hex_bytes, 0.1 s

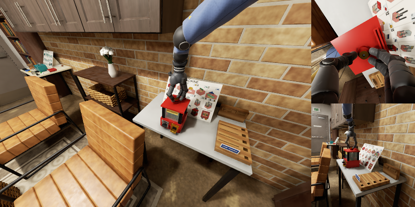R 130 378 566, 3 100 1, 87 -3 49, 31, tips 0 -28 177, 15 26 178, -15 26 178. Base. Head 4 37. Camera 587, -1 60 80, 100 2 0

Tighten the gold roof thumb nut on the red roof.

800800800800800800CB9800800800800800800800800800800800800800800
